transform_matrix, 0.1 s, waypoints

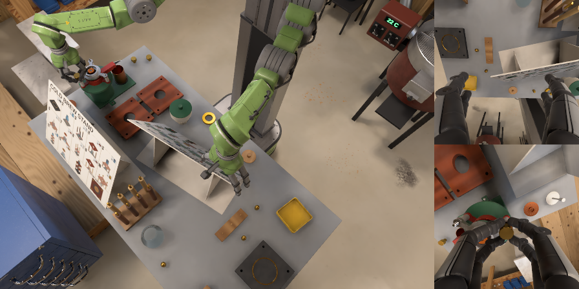R 603 -385 181, 0 0 -100, 91 -41 0, 3, tips 18 -10 147, 18 10 147, -18 11 146, -18 -12 146. L 503 331 313, 0 0 -100, 0 -100 0, 126, tips 18 74 147, 18 -74 147, -18 -74 147, -18 74 147. Base. Camera 762 533 1188, -31 -29 -90, -72 70 3
right matrix: 0.414 0.910 -0.003 0.603 0.910 -0.414 -0.001 -0.385 -0.002 -0.002 -1.000 0.181; gripper: 0.003; thumb: 0.018 -0.010 0.147; index: 0.018 0.010 0.147; middle: -0.018 0.011 0.146; ring: -0.018 -0.012 0.146
left matrix: 1.000 0.000 -0.002 0.503 0.000 -1.000 0.001 0.331 -0.002 -0.001 -1.000 0.313; gripper: 0.126; thumb: 0.018 0.074 0.147; index: 0.018 -0.074 0.147; middle: -0.018 -0.074 0.147; ring: -0.018 0.074 0.147
base: 0.000 0.000 0.000

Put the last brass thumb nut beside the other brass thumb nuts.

right matrix: 0.669 0.744 -0.004 0.602 0.744 -0.669 0.000 -0.385 -0.003 -0.003 -1.000 0.181; gripper: 0.000; thumb: 0.018 -0.005 0.147; index: 0.018 0.004 0.147; middle: -0.018 0.006 0.146; ring: -0.018 -0.008 0.146
left matrix: 1.000 0.000 -0.001 0.503 0.000 -1.000 0.001 0.331 -0.001 -0.001 -1.000 0.313
